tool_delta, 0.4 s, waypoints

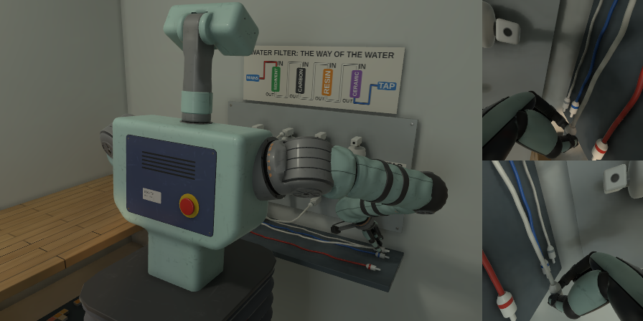R 439 593 1082, 45 85 -25, 49 0 87, 2, tips 13 30 103, 14 52 105, 6 38 53. L -62 594 1394, -44 85 28, -53 1 -85, 3, tips 13 -28 104, 14 -50 105, 6 -37 53. Camera 1433, 0 28 96, 100 -1 0

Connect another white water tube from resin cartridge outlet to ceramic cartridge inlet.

R484378440493501490498t503526487i504475488m500500500 L498631454506500511497t504470485i505529484m500500500
